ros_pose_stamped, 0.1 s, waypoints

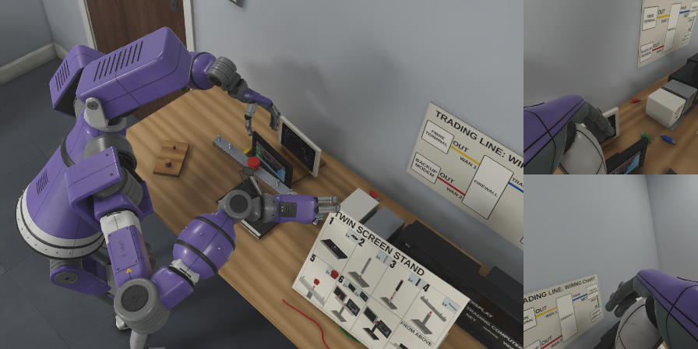R 511 -363 1216, 75 31 -58, 60 -69 41, 58, tips 15 11 124, 24 83 126, 6 84 125, -10 40 66. L 520 73 1028, -3 -47 -88, -100 -7 7, 66, tips 15 -6 124, 21 -87 126, 4 -87 125, -12 -88 122. Base. Camera 74 -1102 2320, 23 60 -77, 95 -32 3
right_pose: {position: {x: 0.5106, y: -0.3635, z: 1.2159}, orientation: {x: 0.797, y: 0.393, z: 0.458, w: 0.031}}
right_gripper: {position: 0.0577}
right_thumb: {thumb_x: 0.0153, thumb_y: 0.0106, thumb_z: 0.1244}
right_index: {index_x: 0.0237, index_y: 0.0830, index_z: 0.1255}
right_middle: {middle_x: 0.0064, middle_y: 0.0836, middle_z: 0.1253}
right_ring: {ring_x: -0.0100, ring_y: 0.0400, ring_z: 0.0662}
left_pose: {position: {x: 0.5198, y: 0.0734, z: 1.0285}, orientation: {x: 0.715, y: -0.655, z: 0.153, w: 0.190}}
left_gripper: {position: 0.0656}
left_thumb: {thumb_x: 0.0147, thumb_y: -0.0064, thumb_z: 0.1243}
left_index: {index_x: 0.0212, index_y: -0.0868, index_z: 0.1257}
left_middle: {middle_x: 0.0040, middle_y: -0.0872, middle_z: 0.1252}
left_ring: {ring_x: -0.0124, ring_y: -0.0877, ring_z: 0.1215}
base: {forward: 0.0000, left: 0.0000, turn_left: 0.000}

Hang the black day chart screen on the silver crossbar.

right_pose: {position: {x: 0.5106, y: -0.3633, z: 1.2158}, orientation: {x: 0.798, y: 0.393, z: 0.456, w: 0.029}}
right_thumb: {thumb_x: 0.0154, thumb_y: 0.0108, thumb_z: 0.1243}
right_index: {index_x: 0.0237, index_y: 0.0831, index_z: 0.1255}
right_middle: {middle_x: 0.0064, middle_y: 0.0837, middle_z: 0.1253}
right_ring: {ring_x: -0.0100, ring_y: 0.0398, ring_z: 0.0657}
left_pose: {position: {x: 0.5481, y: 0.0736, z: 0.9959}, orientation: {x: 0.781, y: -0.615, z: 0.068, w: 0.086}}
left_index: {index_x: 0.0212, index_y: -0.0870, index_z: 0.1257}
left_middle: {middle_x: 0.0040, middle_y: -0.0870, middle_z: 0.1252}
left_ring: {ring_x: -0.0124, ring_y: -0.0878, ring_z: 0.1215}
base: {forward: 0.0003, left: 0.0002, turn_left: 0.000}
